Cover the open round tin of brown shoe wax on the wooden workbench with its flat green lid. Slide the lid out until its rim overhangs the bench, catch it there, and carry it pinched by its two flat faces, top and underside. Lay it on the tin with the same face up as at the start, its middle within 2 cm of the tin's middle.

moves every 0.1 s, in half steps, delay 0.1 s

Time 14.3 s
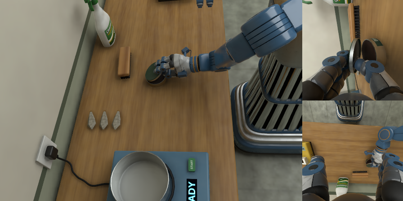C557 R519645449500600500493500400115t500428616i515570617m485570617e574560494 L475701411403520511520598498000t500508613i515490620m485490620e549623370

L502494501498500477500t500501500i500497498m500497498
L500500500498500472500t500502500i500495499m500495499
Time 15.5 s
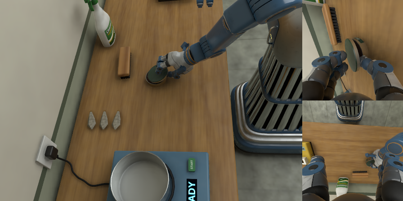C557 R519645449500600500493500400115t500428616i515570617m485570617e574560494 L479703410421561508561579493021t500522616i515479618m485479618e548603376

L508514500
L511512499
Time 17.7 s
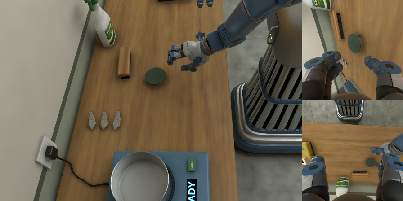C557 R519645449500600500492500400115t500428616i515570617m485570617e574560494 L494689409422562509561579493045t500535616i515467618m485467617e557588373

hold
L500500500
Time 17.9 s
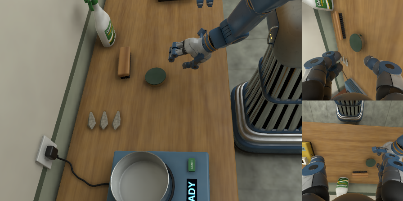C557 R519645449500600500492500400115t500428616i515570617m485570617e574560494 L495687409422562509562579494045t500535616i515467618m485467618e559586373

hold
hold
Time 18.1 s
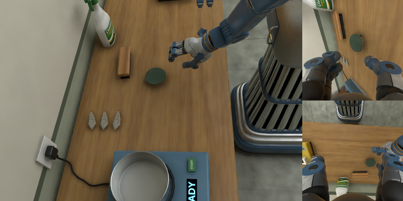C557 R519645449500600500492500400115t500428616i515570617m485570617e574560494 L495687409422562509561579493046t500535616i515467618m485467618e559586373

hold
hold
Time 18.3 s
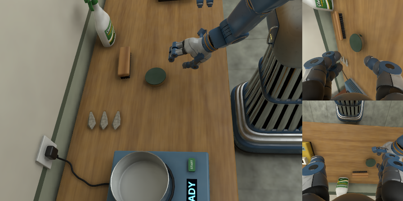C557 R519645449500600500493500400115t500428616i515570617m485570617e574560494 L495687409422562509561579494046t500535616i515467618m485467618e559586373

hold
hold
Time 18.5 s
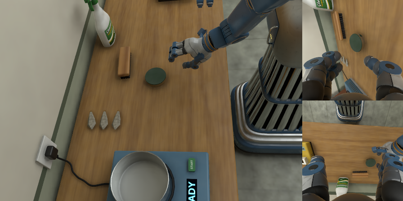C557 R519645449500600500492500400115t500428616i515570617m485570617e574560494 L495687409422562509561579493046t500535616i515467618m485467618e559586373

hold
hold
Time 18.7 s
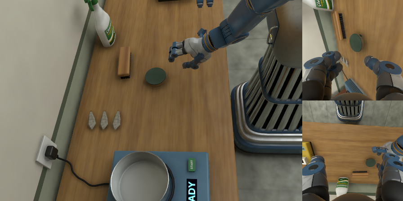C557 R519645449500600500492500400115t500428616i515570617m485570617e574560494 L495687409422562509561579493046t500535616i515467618m485467618e559586373

done
